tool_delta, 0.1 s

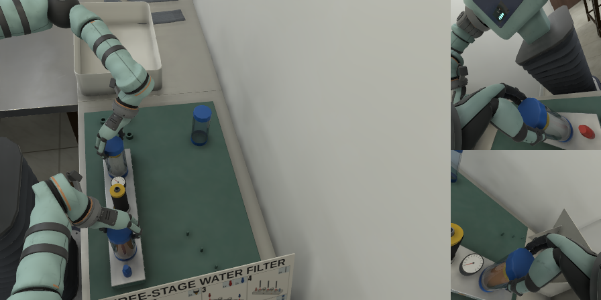R -138 799 306, 0 100 0, 100 0 -4, 55, tips 12 5 105, 18 73 105, 3 73 105. L -200 800 546, 0 100 0, 54 0 84, 55, tips 14 -4 105, 18 -73 105, 3 -72 105. Base. Camera 985, 11 81 57, 99 -14 0

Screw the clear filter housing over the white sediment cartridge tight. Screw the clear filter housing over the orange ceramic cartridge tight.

R499500500500500464505t500497500i500504500m500504500 L501500501500500466505t500503500i500496500m500496500 B500500500
